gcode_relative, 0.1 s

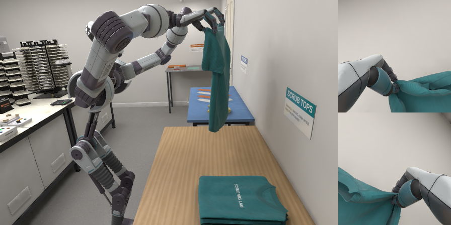R 725 -84 745, 71 -4 -70, 68 -23 70, 0, tips 21 47 155, 29 65 156, 6 63 154. L 798 239 777, 67 -24 -70, -71 5 -70, 0, tips 20 -45 155, 29 -65 155, 3 -63 155. Base. Camera 632 -1316 763, -12 93 -35, 99 11 -7

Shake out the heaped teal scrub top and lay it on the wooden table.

T2 G91 G1 X0.0 Y0.0 Z0.0 A0.0 B0.0 C0.0 S0.4
